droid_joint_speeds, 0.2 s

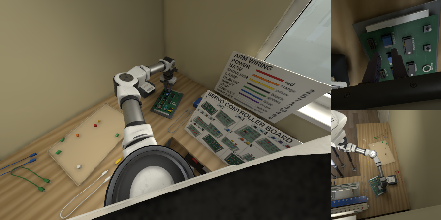R joints -13 91 107 65 83 75 -10, 847 -202 70, 0 0 -100, -66 -76 -1, 21. Torso joints 687. Base. Head -15 55. Camera 240 -19 688, 56 -15 -82, -26 -97 0

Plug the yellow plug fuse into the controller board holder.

[-0.63, 0.12, 0.05, 0.78, 0.09, -0.12, -0.03, 0.78, 0.000, 0.000, 0.000, 0.00, 0.00, 0.00]
